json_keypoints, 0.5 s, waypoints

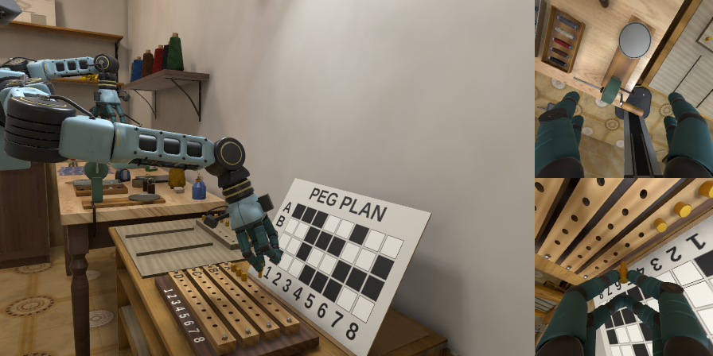R 261 -729 112, 16 -40 -90, 93 38 0, 7, tips 19 -12 130, 19 11 130, -19 6 128, -19 -6 128. L 479 110 340, 0 0 -100, 0 -100 0, 112, tips 19 66 131, 19 -66 131, -19 -66 131, -19 66 131. Base. Camera -326 -1101 383, 83 54 -15, 55 -84 4
{"right": {"points": [240.8, -681.6, 220.1, 248.0, -734.5, 111.8, 273.2, -724.3, 111.9], "thumb": [18.7, -12.1, 130.2], "index": [18.6, 11.2, 130.5], "middle": [-18.6, 5.6, 127.9], "ring": [-18.6, -5.7, 127.8]}, "left": {"points": [479.6, 110.3, 459.6, 479.4, 44.5, 339.5, 479.4, 176.2, 339.6], "thumb": [18.6, 66.1, 131.0], "index": [18.6, -66.1, 131.1], "middle": [-18.6, -66.1, 131.0], "ring": [-18.6, 66.1, 131.0]}, "base": [0.0, 0.0, 0.000]}

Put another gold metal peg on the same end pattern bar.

{"right": {"points": [232.9, -693.5, 199.0, 240.6, -746.6, 91.2, 259.5, -739.9, 91.1], "thumb": [18.6, -0.5, 125.3], "index": [18.6, -6.4, 122.3], "middle": [-18.6, -5.3, 122.5], "ring": [-18.6, 5.2, 122.4]}, "left": {"points": [479.7, 110.4, 459.7, 479.4, 44.6, 339.7, 479.3, 176.3, 339.7]}, "base": [-0.2, -0.1, 0.000]}
